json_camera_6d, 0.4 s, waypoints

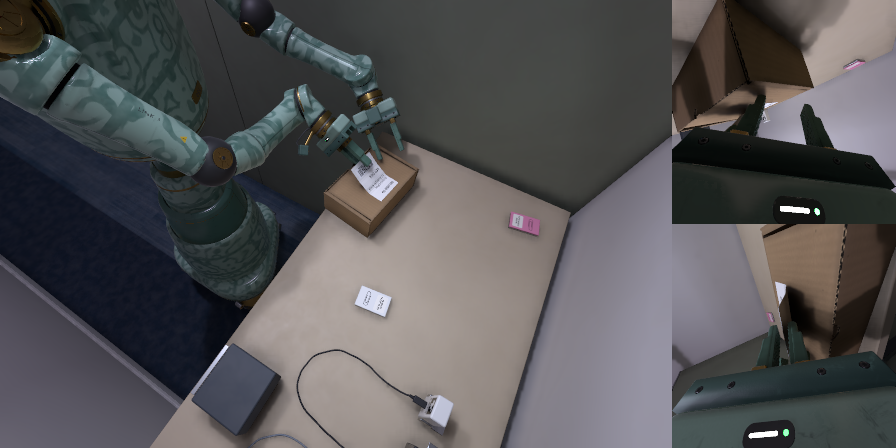R 70 -154 832, 74 65 18, -41 21 89, 13. L 143 -193 872, 39 92 12, 87 -32 -36, 50. Base. Camera 765, 1 -49 -87
{"right": {"position": [0.070, -0.154, 0.832], "rotation": [-0.536, 0.732, -0.421, -0.406, 0.214, 0.889], "gripper": 0.013}, "left": {"position": [0.143, -0.193, 0.872], "rotation": [0.294, -0.242, 0.925, 0.875, -0.322, -0.362], "gripper": 0.050}, "base": [0.000, 0.000, 0.000]}

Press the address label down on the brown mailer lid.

{"right": {"position": [0.048, -0.160, 0.850], "rotation": [-0.536, 0.732, -0.421, -0.405, 0.214, 0.889], "gripper": 0.013}, "left": {"position": [0.142, -0.192, 0.875], "rotation": [0.294, -0.250, 0.923, 0.875, -0.318, -0.365], "gripper": 0.050}, "base": [0.000, 0.000, 0.000]}
